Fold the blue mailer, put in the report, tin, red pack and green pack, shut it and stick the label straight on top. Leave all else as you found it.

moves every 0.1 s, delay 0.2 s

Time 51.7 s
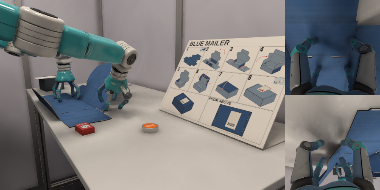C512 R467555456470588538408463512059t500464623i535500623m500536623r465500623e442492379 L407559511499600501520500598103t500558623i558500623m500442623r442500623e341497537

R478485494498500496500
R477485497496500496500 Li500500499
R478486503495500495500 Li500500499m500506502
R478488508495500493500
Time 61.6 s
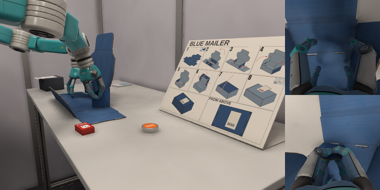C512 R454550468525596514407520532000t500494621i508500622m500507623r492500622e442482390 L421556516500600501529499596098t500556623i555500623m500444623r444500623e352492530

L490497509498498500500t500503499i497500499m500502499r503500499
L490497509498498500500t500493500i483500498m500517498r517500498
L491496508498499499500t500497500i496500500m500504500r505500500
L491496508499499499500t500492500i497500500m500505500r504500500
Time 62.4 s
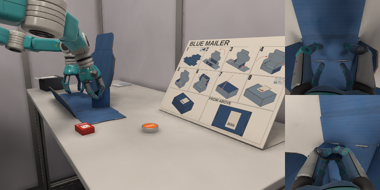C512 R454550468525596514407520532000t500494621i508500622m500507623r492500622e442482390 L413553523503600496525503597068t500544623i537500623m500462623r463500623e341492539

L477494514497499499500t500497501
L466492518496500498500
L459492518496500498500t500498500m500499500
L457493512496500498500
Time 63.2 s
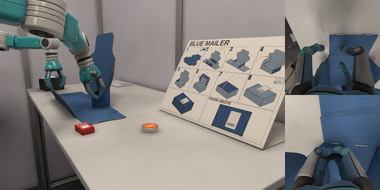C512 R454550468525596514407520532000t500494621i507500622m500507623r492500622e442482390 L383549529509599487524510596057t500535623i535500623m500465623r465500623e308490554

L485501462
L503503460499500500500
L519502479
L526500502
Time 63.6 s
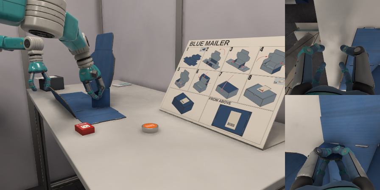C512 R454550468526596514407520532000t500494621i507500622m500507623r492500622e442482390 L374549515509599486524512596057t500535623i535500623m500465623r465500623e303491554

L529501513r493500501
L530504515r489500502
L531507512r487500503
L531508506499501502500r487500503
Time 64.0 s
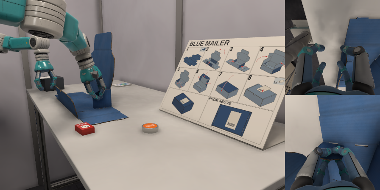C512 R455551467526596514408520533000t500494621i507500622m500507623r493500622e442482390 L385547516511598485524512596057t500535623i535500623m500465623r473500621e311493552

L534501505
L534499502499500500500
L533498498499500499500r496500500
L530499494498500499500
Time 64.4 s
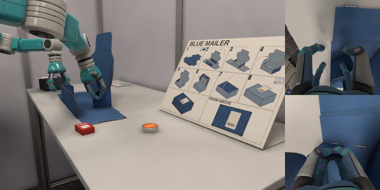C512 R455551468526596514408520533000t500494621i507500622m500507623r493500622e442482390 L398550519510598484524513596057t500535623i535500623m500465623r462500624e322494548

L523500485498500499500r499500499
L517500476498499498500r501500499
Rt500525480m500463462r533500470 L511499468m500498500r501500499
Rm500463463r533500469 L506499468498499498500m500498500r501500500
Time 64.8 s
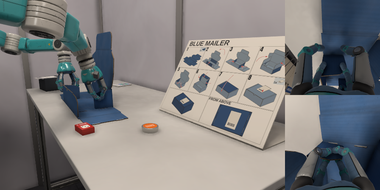C512 R457551467527595513408521534001t500493621i507500622m500507624r493500621e442482390 L409550515510598481525516596056t500535623i535500623m500466623r461500624e333495544

L504499493497499498500
L498500530498499499500r501500500
L496500547497500498500m500498501r502500500
L495500551495500497500m500500501
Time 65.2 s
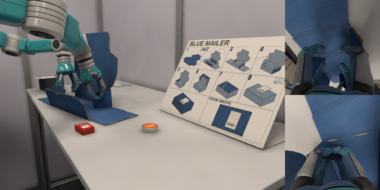C512 R455551468526596514408520533001t500493621i507500622m500507624r493500621e442482390 L411550510513597478525518595057t500535623i535500623m500465623r463500623e335497541

L498501549495500495500m500501500
L502501546496500494500
L508500544497500492500
L515500542498500490500
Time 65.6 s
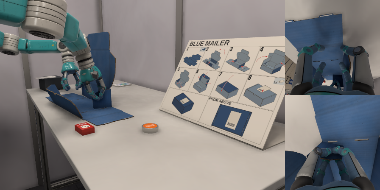C512 R455551468525596514407520532001t500493621i507500622m500507624r493500621e442482390 L410551531519594472527523594057t500535623i535500623m500464623r465500623e328495546

L525500537500500489500
L533500531503500489500
L537499522505500489500
L536499512505500491500
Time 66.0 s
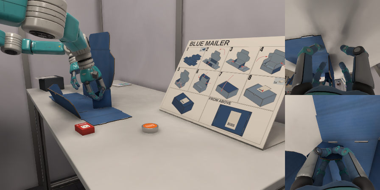C512 R454551468525596514407520532001t500493621i507500622m500507624r493500621e442482390 L419551548532590469530521593057t500535623i535500623m500465623r465500623e331495544

L523499504503500495500
hold
L500499501
hold
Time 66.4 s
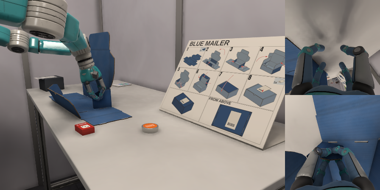C512 R455551468525596514407520532001t500493621i507500622m500507624r493500621e442482390 L431551553541587474532513594057t500535623i535500623m500465623r465500623e344492537

hold
Rt500524481r534500468
hold
hold
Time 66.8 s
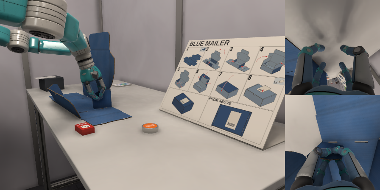C512 R454551468525596514407520532001t500493621i507500622m500507624r493500621e442482390 L431552553541587474532513594057t500535623i535500623m500465623r465500623e344492537

L499498499
hold
hold
hold
R499505499 L498499491500498500500
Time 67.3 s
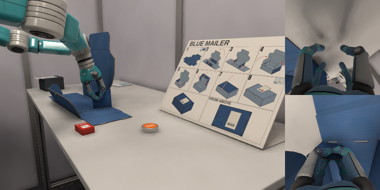C512 R454551468525596514407520532001t500493621i507500622m500507624r493500621e442482390 L431551553541587474532513594057t500535623i535500623m500465623r465500623e344492537

R499508499 L497499481500495500500
L495499476500494500500
L494499474499495501500
L489500475497497503500
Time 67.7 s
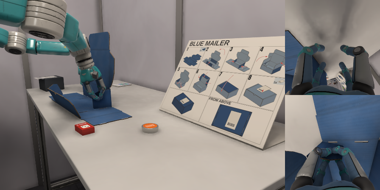C512 R454551468526596514407520532001t500493621i507500622m500507624r493500621e441482390 L430551548542587476528513595057t500535623i535500623m500465623r465500623e340494539

L482500477496499506500
L480499477496500507500m500499500
L481499475496500507500
R499508499 L484499472497500508500
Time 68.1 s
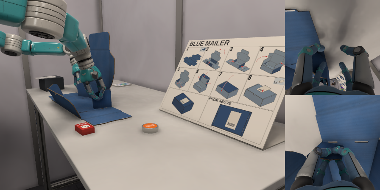C512 R454551468525596514407520532001t500493621i507500622m500507624r493500621e442482390 L424551537538589475523518596056t500535623i535500623m500466623r465500623e333496543

L487498469499500509500m500498500
L492497468501500509500
L498497469502500509500m500497500
L510497470503500507500
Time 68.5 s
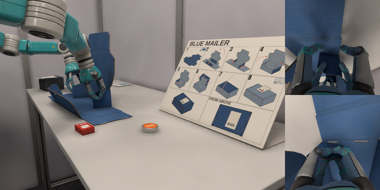C512 R455551468526596514407520532001t500493621i507500622m500507624r493500621e441482390 L417551525527592473519523595056t500535623i535500623m500466623r465500623e330496544

L519497475505500504500
L527498477506501501500r495500501
L527498484506501500500m500500501r491500501
L503498500504500502500m500501500r492500501
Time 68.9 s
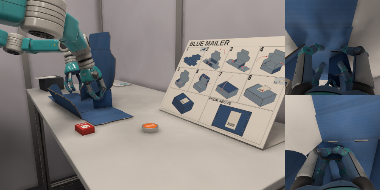C512 R455551467526596514408520533001t500493621i507500622m500507624r494500621e442482390 L421550514520595478517519597058t500535623i535500623m500464623r471500622e338495541

L477499511501500504500r493500501
L466499516500500505500r495500501
L467498517501500505500r497500500
L468498519503500504500r501500500
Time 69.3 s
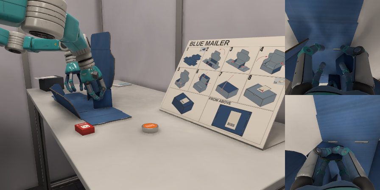C512 R455551468526596514408520533001t500493621i507500622m500507624r493500621e442482390 L419550515516597482516515597057t500535623i535500623m500464623r463500624e341494539

L469498520503500503500r503500499
L479499513502500502500
hold
Lr501500500
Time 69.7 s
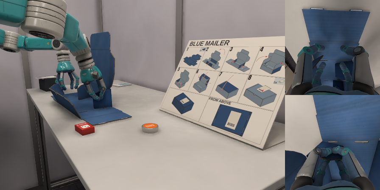C512 R455551468526596514408520533001t500493621i507500622m500507624r493500621e441482390 L405549523511598486515512598057t500535623i535500623m500464623r463500623e330492546

hold
L500499501
hold
L501499501
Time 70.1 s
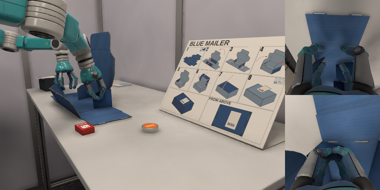C512 R455551468526596514408520533001t500493621i507500622m500507624r493500621e441482390 L404550523511598486516512598057t500535623i535500623m500464623r464500623e328492547

L501499501
hold
hold
L493501505497502498500t500497500i497500500m500503500r503500500
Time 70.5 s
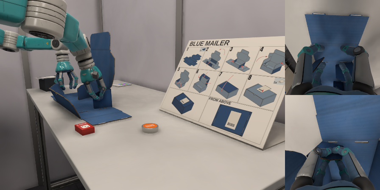C512 R455551468526596514408520533001t500493621i507500622m500507624r493500621e441482390 L405550523511598486516512598057t500535623i535500623m500464623r464500623e328492547

L485503507494503496500t500489497i485500496m500515496r515500496
L479504501494502496500t500497499i496500499m500504499r504500499
L481504489496500497500t500489497i485500496m500515496r515500496
L494502481499500499500t500504501i506500502m500495502r495500502
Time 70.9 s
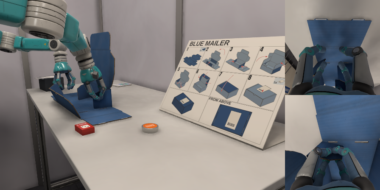C512 R455551468526596514408520533001t500493621i507500622m500507624r493500621e441482390 L400551525514597481519517597043t500529622i527500621m500472621r472500621e324492549

L507500479501500501500t500505502
L517498482
L522497486i504500501
L523496486
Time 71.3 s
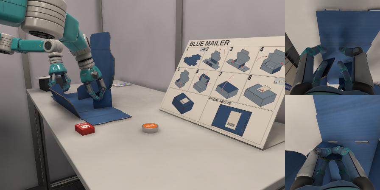C512 R455551468526596514408520533001t500493621i507500622m500507624r493500621e441482390 L399551517515597479519518597047t500531623i530500623m500470623r470500623e321494549

L522497482
L517498478m500499500
L511500475501500501500
L504501474503500502500
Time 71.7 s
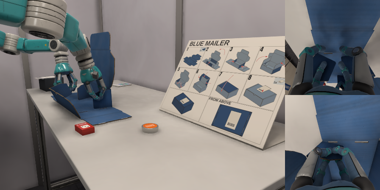C512 R455551468526596514408520533001t500493621i507500622m500507624r493500621e441482390 L409550509514597479519518597050t500532623i532500623m500469623r468500623e333495543

L500502476503500502500
L505501489502500501500m500498501
L512499503501500501500
L516498511501500501500
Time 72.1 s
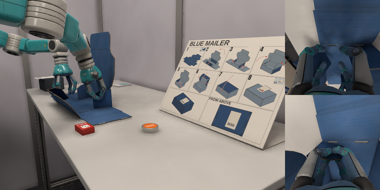C512 R455551468526596514408520533001t500493621i507500622m500507624r493500621e441482390 L411551500512598483519515597050t500532623i532500623m500469623r468500623e338496540

L516498514502500502500m500499500
L511498516503500502500
L504499517503500502500
L496499517503500501500
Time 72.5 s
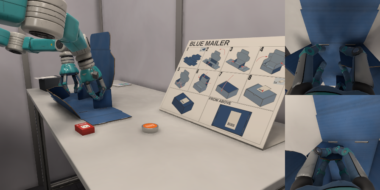C512 R455551468526596514408520533001t500493621i507500622m500507624r493500621e441482390 L417551505510598485518513597051t500532623i532500623m500467624r468500623e343494537

L491499516502500501500m500500499
L492499510m500501500
L495495503r503500500
L494479495r505500499
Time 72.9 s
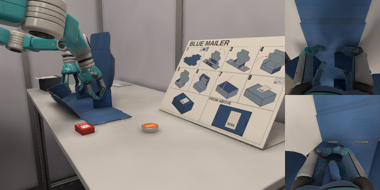C512 R455551468526596514408520533001t500493621i507500622m500507624r493500621e441482390 L415551511508599488518510598051t500532623i532500623m500467623r465500624e342493538

L491463491500499500500
L489461496500496500500r507500499
L488470507500493501500i501500500m500499500r502500500
L486484521499487502500r499500500
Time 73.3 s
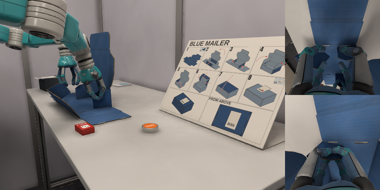C512 R455551468525596514407520532001t500493621i507500622m500507624r493500621e441482390 L412540509508599489517510598050t500532623i532500623m500468623r468500623e341489541

L484496531498483502500t500501500m500499500r497500500
L483501534498482502500i501500500r498500500
L485501533498482502500t500501500i501500500m500499500r498500500
L485502532498482503500t500501500
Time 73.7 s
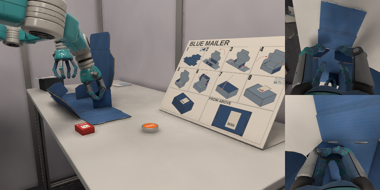C512 R455551468526596514407520532001t500493621i507500622m500507624r493500621e441482390 L405535521508599489493512599052t500533623i533500623m500467623r467500623e331485548

L485502532499482502500t500501500i501500500m500498500
L485502532499483502500i501500500r499500500
L486501530498484502500
L491500518499490501500
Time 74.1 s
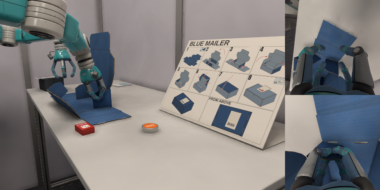C512 R455551468525596514407520532001t500493621i507500622m500507624r493500621e441482390 L399536533508599489470513594054t500534623i534500623m500466623r466500623e324485551

L497500506
L500499500
hold
L500499500
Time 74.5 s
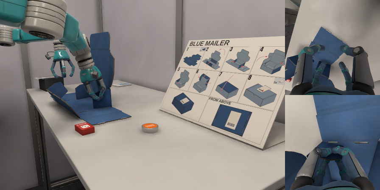C512 R455551468525596514407520532001t500493621i507500622m500507624r493500621e441482390 L396536539508599489458514590055t500534623i534500623m500465624r466500623e319484553

hold
hold
L501500499
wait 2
L500499500
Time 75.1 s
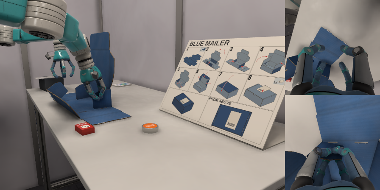C512 R455551468525596514407520532001t500493621i507500622m500507624r493500621e441482390 L396537539508599489459514590055t500534623i534500623m500465624r466500623e320484553

hold
Lt500502500i504500501m500498500r497500501
Lt500512502i514500502m500489502r486500502
Lt500522503i536500500m500476503r464500500
Lt500532500i551500489m500468500r448500489
Li545500483m500473497r455500484
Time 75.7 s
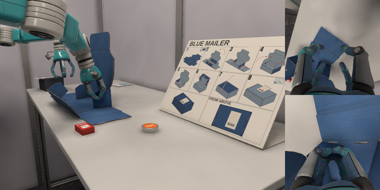C512 R455551468525596514407520532001t500493621i507500622m500507624r493500621e441482390 L396537539508599489459514590062t500538624i539500624m500462624r461500624e320484553

Lt500516497i527500485
Lt500508498i513500491r489500491
Lt500504499r495500495
Lt500501500r497500497
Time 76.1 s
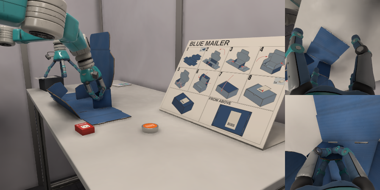C512 R455551468525596514407520532001t500493621i507500622m500507624r493500621e441482390 L396537539508599489459514590126t500571624i592500611m500429624r408500612e320484553

L500501500500499500500t500491500m500508500
L499503501499497500500t500487500m500512500
L499505501499496501500m500511500
L499506501499496501500t500492499m500510499
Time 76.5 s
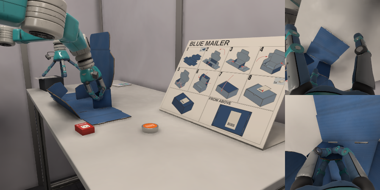C512 R455551468525596514407520532001t500493621i507500622m500507624r493500621e441482390 L396537539508599489458514590126t500571624i596500609m500430623r404500609e320485553

L499507501499496500500t500494500m500511500
L499508501499495500500t500494500m500511500
L499509501499495500500t500494500m500512500
L499509501499497500500t500493499m500512497
